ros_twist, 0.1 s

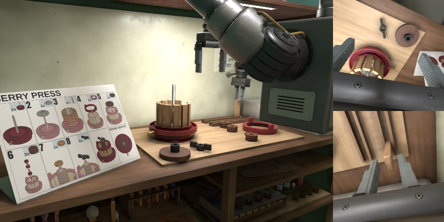R 666 -447 938, 2 8 -100, 98 -18 0, 32. L 362 134 1132, 0 0 -100, 0 100 0, 110. Base. Camera -278 831 1169, 77 -60 -20, -61 -79 2

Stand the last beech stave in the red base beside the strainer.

right_twist: {linear: {x: -0.005, y: 0.000, z: -0.036}, angular: {x: 0.00, y: 0.00, z: 0.00}}
right_gripper: {position: 0.032}
left_twist: {linear: {x: 0.000, y: 0.000, z: 0.000}, angular: {x: 0.00, y: 0.00, z: 0.00}}
left_gripper: {position: 0.110}
cmd_vel: {linear: {x: 0.000, y: 0.000}, angular: {z: 0.00}}
